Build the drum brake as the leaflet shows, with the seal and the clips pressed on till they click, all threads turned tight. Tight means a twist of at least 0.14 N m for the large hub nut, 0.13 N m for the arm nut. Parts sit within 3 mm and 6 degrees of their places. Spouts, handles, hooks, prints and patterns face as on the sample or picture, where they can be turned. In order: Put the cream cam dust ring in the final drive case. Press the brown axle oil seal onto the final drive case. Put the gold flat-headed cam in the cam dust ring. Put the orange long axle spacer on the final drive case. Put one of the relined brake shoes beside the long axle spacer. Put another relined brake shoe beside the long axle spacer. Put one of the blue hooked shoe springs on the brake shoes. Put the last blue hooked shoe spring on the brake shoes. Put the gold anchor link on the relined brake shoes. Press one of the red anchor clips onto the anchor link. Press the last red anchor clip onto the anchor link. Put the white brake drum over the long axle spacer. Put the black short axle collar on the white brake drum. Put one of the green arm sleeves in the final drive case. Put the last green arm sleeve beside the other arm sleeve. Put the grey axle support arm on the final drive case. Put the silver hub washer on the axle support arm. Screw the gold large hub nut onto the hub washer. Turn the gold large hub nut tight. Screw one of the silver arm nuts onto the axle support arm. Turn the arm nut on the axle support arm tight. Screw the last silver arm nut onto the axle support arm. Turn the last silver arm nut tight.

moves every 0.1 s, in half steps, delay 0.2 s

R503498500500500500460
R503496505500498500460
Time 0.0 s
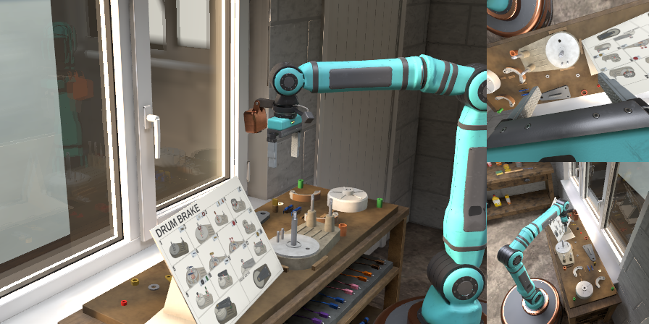C518 R533635668500600500442500418109

R503496515500494500460
R505508538500486500460
R507526566500474500474
R509548593500462500500
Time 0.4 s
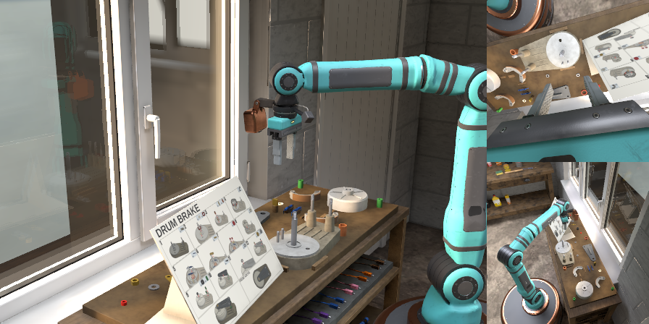C518 R533635670500600500445500417039

R511566613500454500500
R510576624501450502500
R510580627501450502500
R510580629501448502500
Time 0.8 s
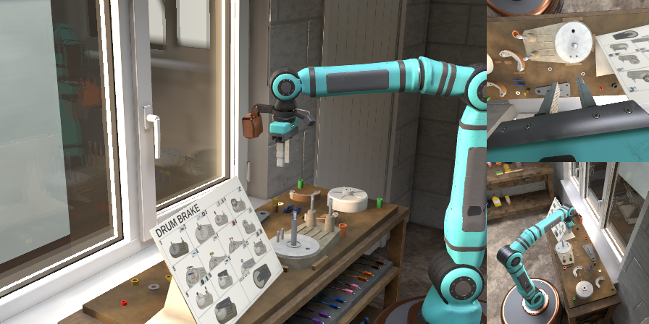C518 R534644686500600500465500406034

R509582629501448502500
R511582631500448500500
R511584630502448500500
R510582630502448500500
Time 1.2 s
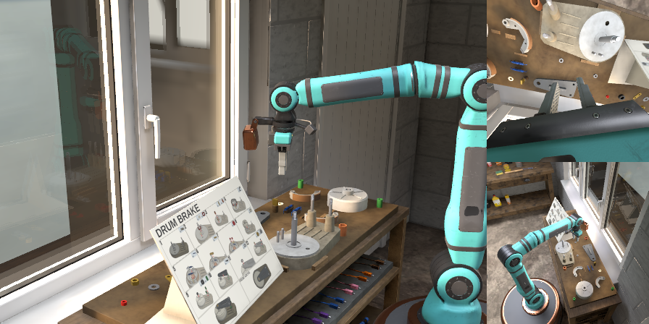C518 R535657706500600499492499400034

R511584630502448500500
R509582629502448502500
R510584629502448500500
R509582629502448500500
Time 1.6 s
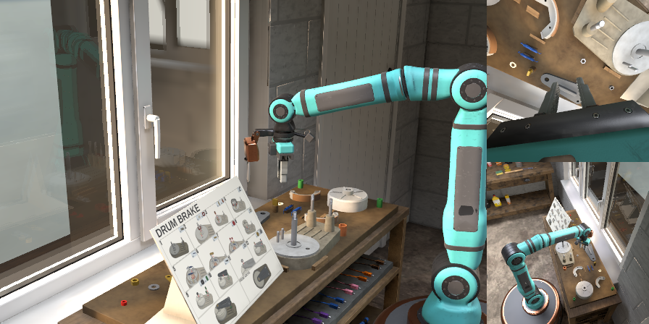C518 R536673729500600499524499403034

R510582630502448501500
R510582629500448500500
R510582628500448500500
R509582626502448501500
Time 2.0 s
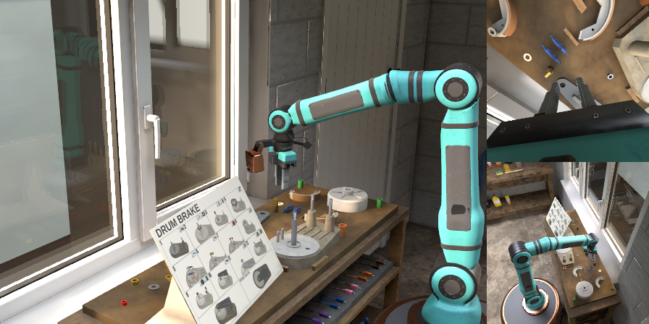C518 R537684747500600500548500412034

R508582621502450501500
R506572602502458501500
R506558576502470501500
R505538547501482499500
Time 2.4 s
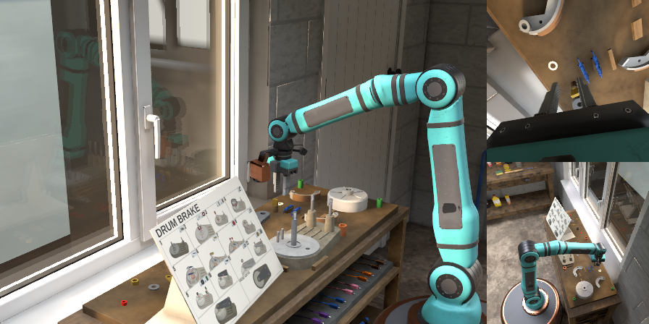C518 R538698766500600499570500428034

hold
R502506509501496499500
hold
hold
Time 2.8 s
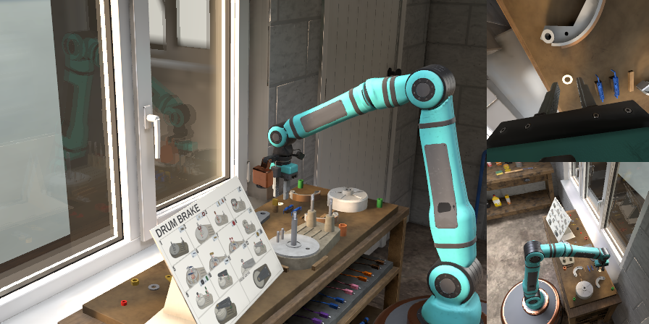C518 R539703772500600500575500434034

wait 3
R502496496
hold
hold
R502496499
hold
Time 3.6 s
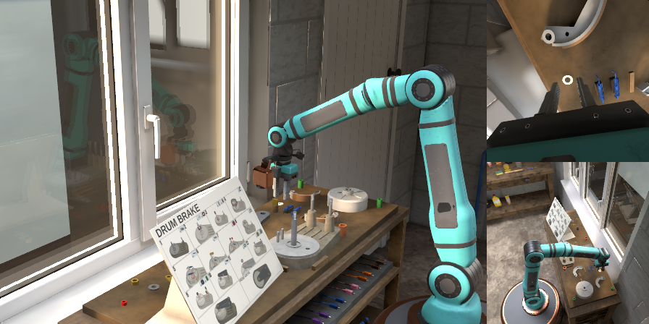C518 R539702772500600500575500434034

hold
R500504500
R500514500
R500524500
R499530498
R499528498
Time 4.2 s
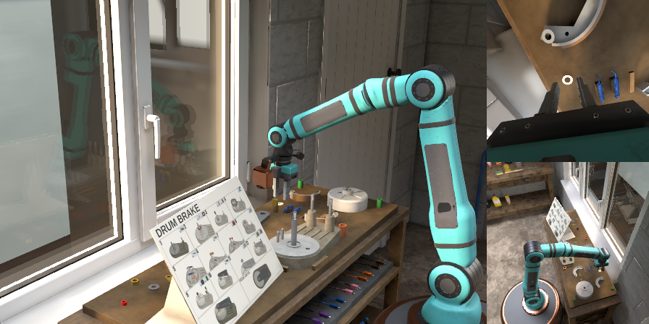C518 R539704772500600500575500434034

R500520500
R500512500
hold
hold
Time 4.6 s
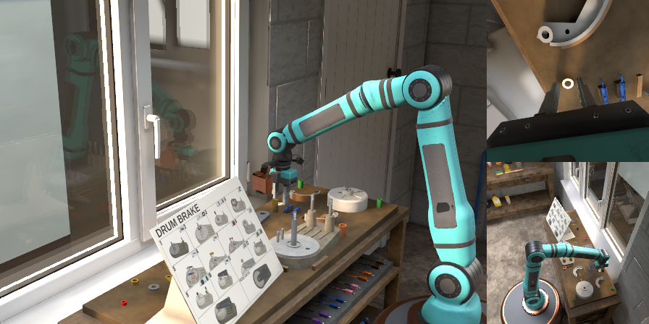C518 R538708772500600500575500434034

R502498499
R502498499498500501466
hold
hold
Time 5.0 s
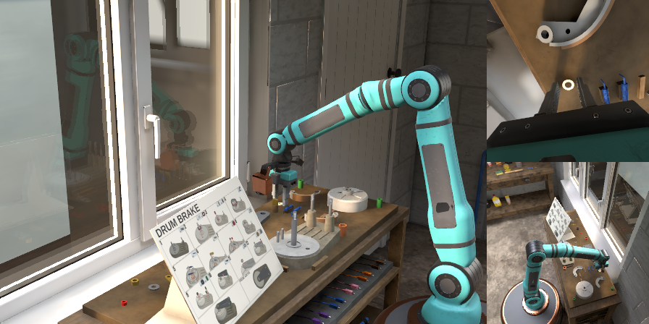C518 R538709772500600500575500434030

hold
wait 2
R503484497
R505468493501498502500
R517446474501490502500
